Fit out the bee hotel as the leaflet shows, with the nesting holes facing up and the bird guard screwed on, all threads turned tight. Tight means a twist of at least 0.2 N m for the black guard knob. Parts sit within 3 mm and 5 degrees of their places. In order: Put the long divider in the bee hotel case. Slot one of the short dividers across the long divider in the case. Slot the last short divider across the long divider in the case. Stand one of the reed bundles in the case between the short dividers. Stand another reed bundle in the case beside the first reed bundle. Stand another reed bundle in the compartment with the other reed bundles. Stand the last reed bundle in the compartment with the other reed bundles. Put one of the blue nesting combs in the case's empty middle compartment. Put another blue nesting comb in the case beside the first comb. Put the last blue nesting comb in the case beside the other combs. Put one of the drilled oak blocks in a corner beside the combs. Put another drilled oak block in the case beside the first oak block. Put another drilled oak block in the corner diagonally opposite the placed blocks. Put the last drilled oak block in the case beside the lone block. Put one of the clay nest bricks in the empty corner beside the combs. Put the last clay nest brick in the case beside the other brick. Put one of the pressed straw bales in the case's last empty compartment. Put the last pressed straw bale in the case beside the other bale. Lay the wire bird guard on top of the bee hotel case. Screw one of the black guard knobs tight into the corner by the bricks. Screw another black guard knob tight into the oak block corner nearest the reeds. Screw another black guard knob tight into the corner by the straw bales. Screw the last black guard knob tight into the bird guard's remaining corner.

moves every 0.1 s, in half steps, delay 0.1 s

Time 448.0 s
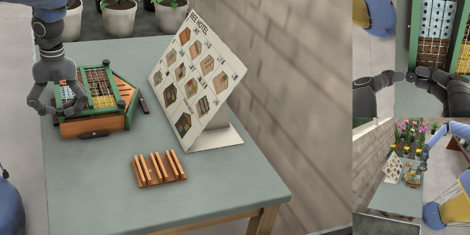C537 R428665471501600499591499541022t500475659i515519660m485520660e405530378

R496498499498406502500t500499500
R498498500500406500500t500501500i500502500
R498496500500406500500
R498496500500406500500e498494500
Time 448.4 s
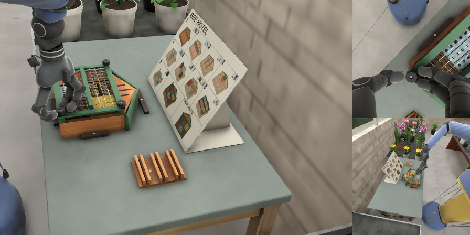C537 R428665471501600499542500591028t500474659i515523660m485524660e405531377

R498498500500406500500
R498498502500406500500
R496498501498406502500
R498496502498406500500
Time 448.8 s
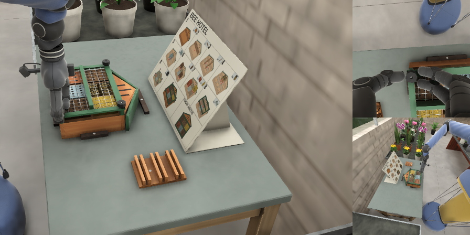C537 R428665471501600499473501596027t500474659i515524660m485524660e405530377

R498496502500404500500
R498496500500406500500e495496497
R498498500500406500500
R498498502500406500500
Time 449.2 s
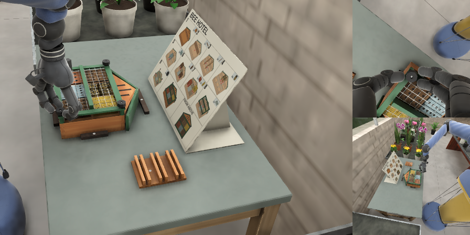C537 R428665471501600499416501555027t500474659i515524660m485524660e405530378

R497498503498406500500
R497496503498406500500
R497496503500406502500e500494500
R498496500500406502500
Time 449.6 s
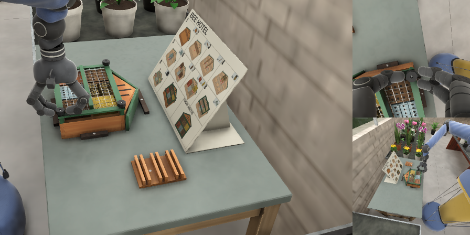C537 R428665471501600499401501487027t500474659i515524660m485524660e405530378

R498496502500406500500
R496498501500406500500
R497498503500406500500
R496498501498406500500
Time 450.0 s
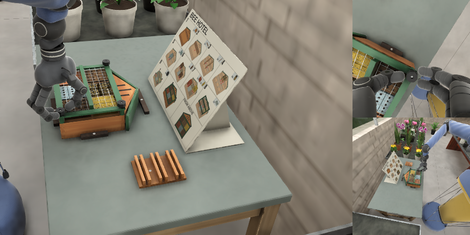C537 R429665472501600499433500425027t500474659i515524660m485524660e406530378

R496496501498404500500e500498500
R497496503500406500500
R497496503500406502500
R496498501500406502500
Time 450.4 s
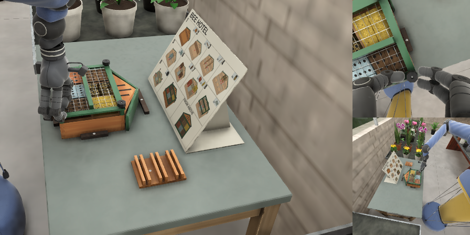C537 R428665472501600499499499400027t500474659i515524660m485524660e406530378

R496498501500406500500e497494497
R496498501500412500500
R498496500500444500500
hold
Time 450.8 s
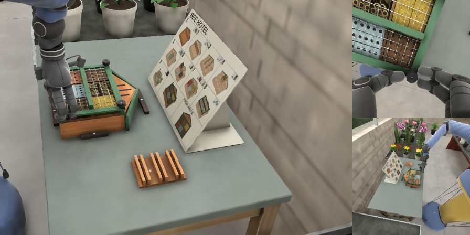C537 R428665472501600499560498420027t500474659i515524660m485524660e406529379

R496496501
hold
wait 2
R498500500500502500500t500509500i500492500m500491500
R498500500500506500500t500502499i500499499m500498499
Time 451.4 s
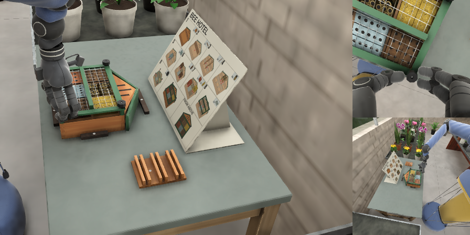C537 R428665472501600499562498422027t500474659i515524660m485524660e406529378

R496498501500514500500t500507497i500495498m500495498
R497498503500528498500t500498500i500495500m500495500
R498498502500554498500i500496501m500496501
R500496500500580500500i500502501m500500501
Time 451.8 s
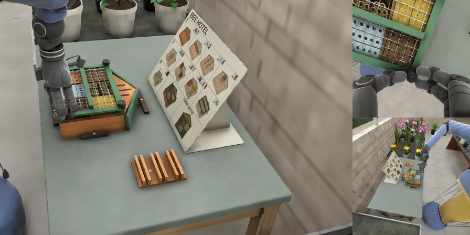C537 R428666472501600499553498415017t500479658i515519659m485519659e406529379

R498496502500594500500t500506498i500498499m500497498
R497498503500594498500t500513493i500494496m500493495e500498498
R498498502500594498500t500516491i500489494m500488493
R498496500500594498500m500490495
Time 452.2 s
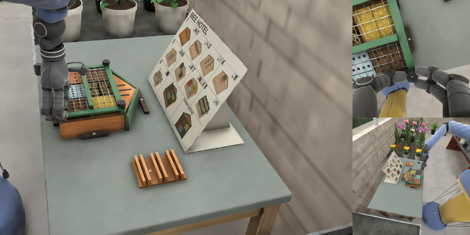C537 R428666472501600499491499400014t500480658i515517659m485516659e406530379

R498494498500594498500t500514493i500488495m500489496
R498494498502596498500m500490496
R496494499502594498500e493496497
R496496501500594500500
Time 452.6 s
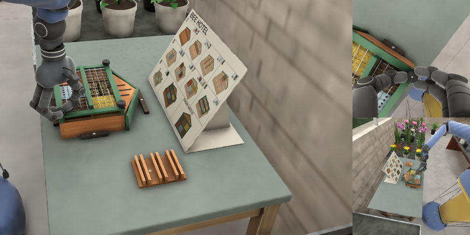C537 R429666472501600499428500431011t500481657i515516659m485515658e406530378

R496496501500594500500t500513493i500490496m500491496
R496496501500594498500i500491496m500492496
R494496501500594498500t500512494m500493497
R494496501502596498500t500511494i500492496
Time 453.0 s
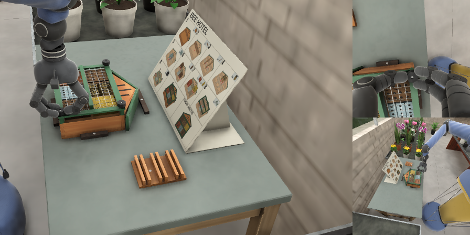C537 R429666471501600499400501494012t500481658i515516659m485515659e406530378

R494496501502596498500e493496495
R494496501500594498500
R495496503500594500500
R495496503500588500500
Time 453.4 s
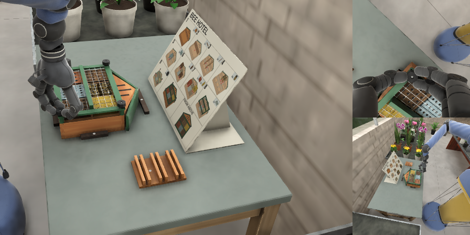C537 R429666471501600499421502561012t500481658i515516659m485515659e405530378

R495496503500578498500i500493497m500494497
R495496503500572498500t500511494
R497496503500570498500
R497496505500568498500
